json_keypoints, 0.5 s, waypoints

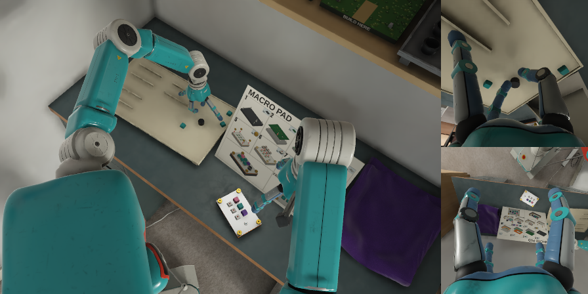R 418 35 559, 0 0 -100, -1 100 0, 126, tips 0 -73 123, 72 0 123, 0 72 123, -72 0 123. L 367 604 73, 3 -6 -100, 80 60 -1, 20, tips 0 17 123, 89 0 114, 0 -16 123, -96 0 108. Base. Camera 194 -184 1245, 15 46 -88, 97 -25 4
{"right": {"points": [418.6, 34.9, 679.1, 418.7, -38.0, 559.0, 417.9, 108.1, 559.2], "thumb": [0.0, -72.6, 123.2], "index": [72.4, 0.0, 123.3], "middle": [0.0, 72.4, 123.3], "ring": [-72.4, 0.0, 123.3]}, "left": {"points": [363.4, 611.1, 193.0, 382.8, 616.4, 73.0, 351.0, 592.3, 73.5], "thumb": [0.0, 17.1, 122.9], "index": [89.1, 0.0, 114.5], "middle": [0.0, -16.3, 122.6], "ring": [-96.4, 0.0, 108.4]}, "base": [0.0, 0.0, 0.000]}

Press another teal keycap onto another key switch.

{"right": {"points": [418.9, 34.8, 679.0, 419.0, -38.2, 558.9, 418.1, 107.9, 559.0]}, "left": {"points": [459.6, 598.8, 187.7, 478.9, 605.6, 67.8, 447.6, 580.4, 68.1], "thumb": [0.0, 16.7, 122.9], "index": [93.2, 0.0, 110.7], "middle": [0.0, -16.6, 122.8], "ring": [-96.2, 0.0, 109.0]}, "base": [-0.2, 0.0, 0.000]}
